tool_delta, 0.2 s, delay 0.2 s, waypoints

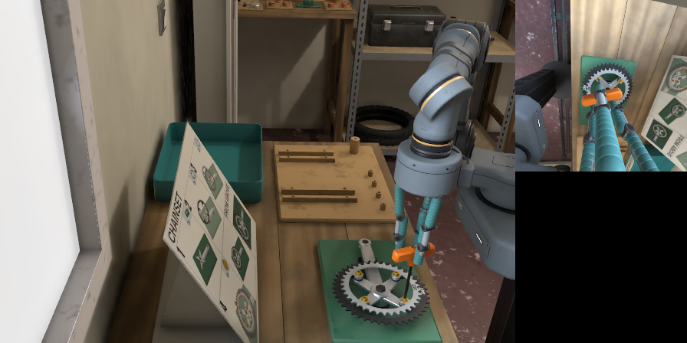R 285 630 839, 0 100 -1, -65 -1 -76, 27. Base. Camera 799, 1 49 87, 100 -2 0

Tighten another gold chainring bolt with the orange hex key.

R504498502500500592473 B500499500
